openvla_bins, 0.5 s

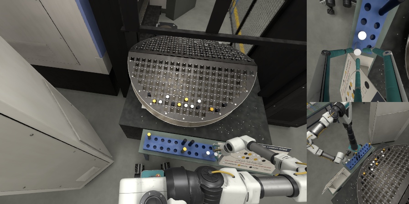R 486 397 1134, 1 48 88, 41 -80 43, 36, tips 0 -25 199, 21 12 199, -21 12 200. Base. Camera 1363, -1 -48 -88

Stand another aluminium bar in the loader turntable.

128 134 139 128 128 128 29 128 132 128 123 125 128 133 125 128 128 128 128
